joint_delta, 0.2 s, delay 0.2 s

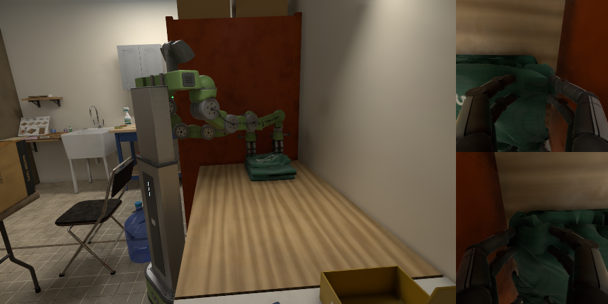R joints -2 57 17 23 145 115 -88, 715 -165 100, 5 7 -100, -62 -78 -8, 53, tips 19 -34 146, 18 35 146, -18 35 147, -18 -35 146. L joints -28 24 47 39 51 -141 -47, 569 -44 100, 4 5 -100, 62 78 6, 53, tips 18 35 147, 18 -35 146, -18 -35 146, -18 34 146. Torso joints 668. Base. Camera -613 -1181 533, 63 74 -25, 75 -66 -5

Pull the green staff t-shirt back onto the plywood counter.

R501503490501506488505501t500499500i500499501m500501500r500500501 L500497494505493509494501t500500500i500499501m500500501r500501501 B500500500
